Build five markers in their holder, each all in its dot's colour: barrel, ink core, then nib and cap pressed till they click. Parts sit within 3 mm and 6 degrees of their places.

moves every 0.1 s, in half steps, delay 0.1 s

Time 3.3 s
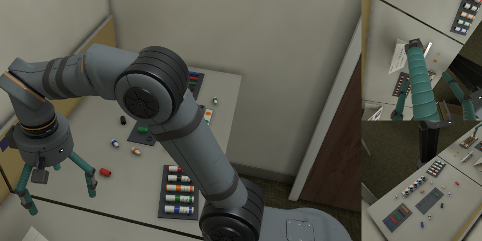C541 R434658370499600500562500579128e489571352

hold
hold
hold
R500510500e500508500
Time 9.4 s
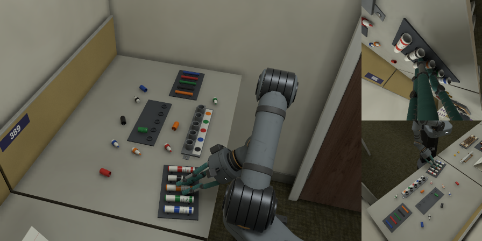C541 R508730430427568504568573495025e560621422

R504458521511488490500
R507458546519476481500
R513462578525468471500
R520464603530466466500
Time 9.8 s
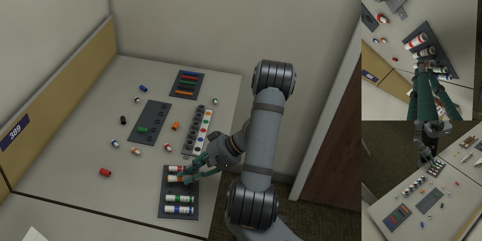C541 R509721437434575502575565511025e555612416

R520466617533468464500
R519470619536470463500
R516472620534472462500
R516474620534474460500
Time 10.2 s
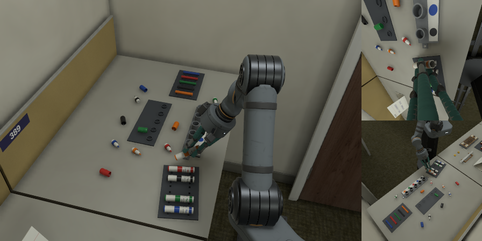C541 R513714462455589508582537543025e547606414

R518476621534474460500
R518480621535474458500
R519486619533478457500
R517490618531478456500
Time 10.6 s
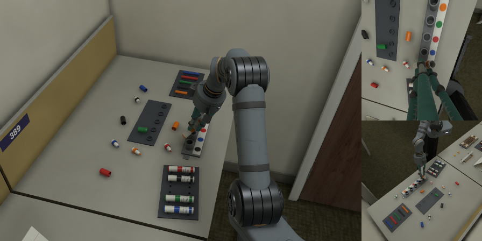C541 R517708487481595524577500563025e539610417

R518494616531480453500
R520496615531480453500
R521502613532480451500
R522508607532482451500
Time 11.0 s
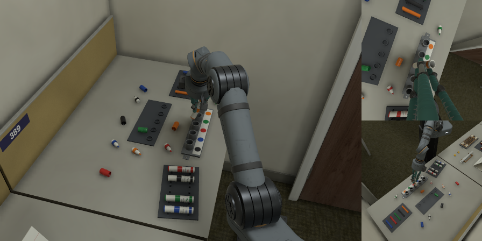C541 R521706512507590543561462570025e531621425

R518516590527484451500
R514518574522486455500
R509518543515492472500
R505516515507496485500
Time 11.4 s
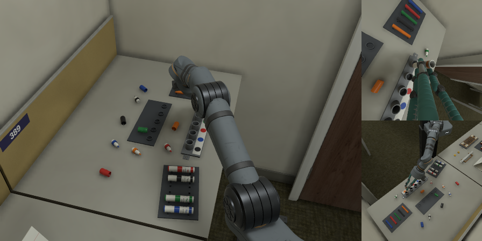C541 R524708530529575559536434566025e522638431

hold
hold
hold
hold
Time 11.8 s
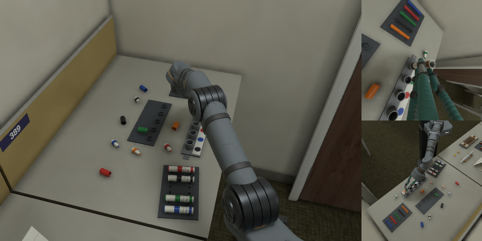C541 R524710531531573561533432565025e520642432

hold
hold
R503502499
R503502499
hold
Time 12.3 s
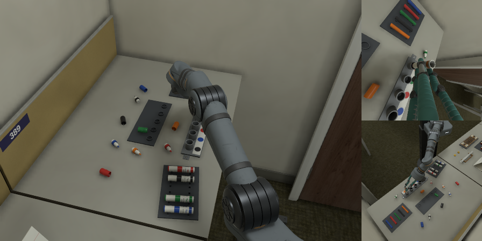C541 R525710531531573561533432565025e520642432

hold
R498504499
R499508497499500502500
R499516497
R500524500
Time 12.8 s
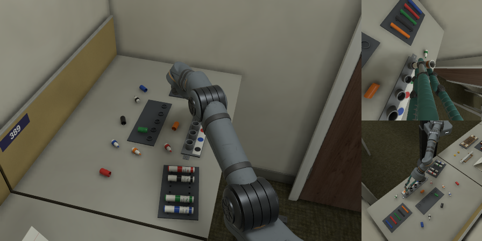C541 R525711530531574560533432566025e520642432

R500532500
R500534500
R500528500
R500518500
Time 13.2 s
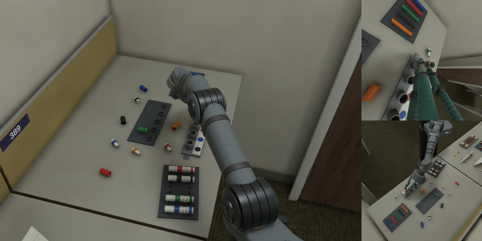C541 R525717530530574560533433566025e520645432

R498508499
hold
hold
R500502500
R500502500500500500510
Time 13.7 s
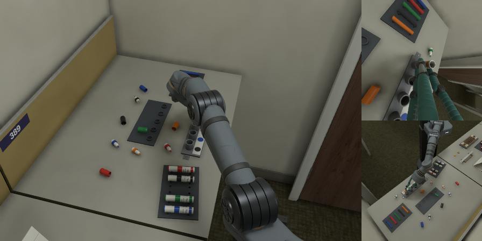C541 R525719530531574560533432566025e520647433

R500502500500500500509
hold
hold
R499496497
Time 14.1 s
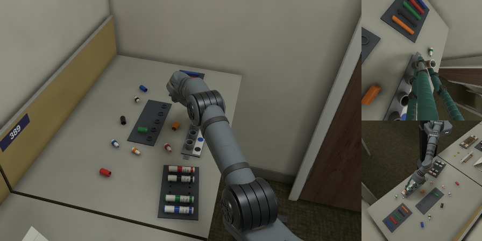C541 R525720530531574560533432566035e520647433

R495486490
R490476478498502503500
R488474453492512514500
R490480428483524527500
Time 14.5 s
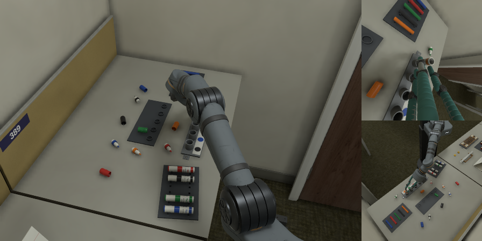C541 R523716527530575559536434566035e519643431

R494490405474532538500
R496500390470536542497
R498504384466534545497
R497506381466532545500
